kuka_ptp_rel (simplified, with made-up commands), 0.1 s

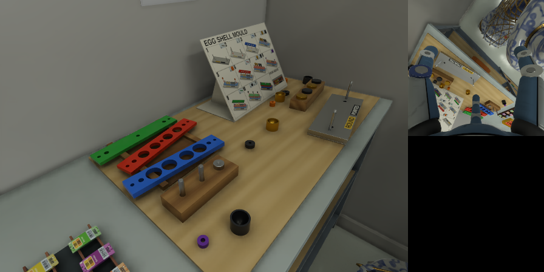R joints 7 -15 -42 115 -10 77 -135, 218 -251 333, 0 0 -100, 0 100 0, 142, tips 0 -82 147, 71 41 147, -71 41 147. Torso joints 550. Base. Camera 504 583 425, 43 -71 -55, -87 -49 -5

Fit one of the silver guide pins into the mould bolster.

PTP_REL {A1 0.01, A2 -0.01, A3 0.01, A4 -0.05, A5 0.00, A6 0.07, A7 0.03}
SET_thumb({thumb_x 0.0, thumb_y 3.0, thumb_z 0.0})
SET_index({index_x -2.5, index_y -1.5, index_z 0.0})
SET_middle({middle_x 2.5, middle_y -1.5, middle_z 0.0})
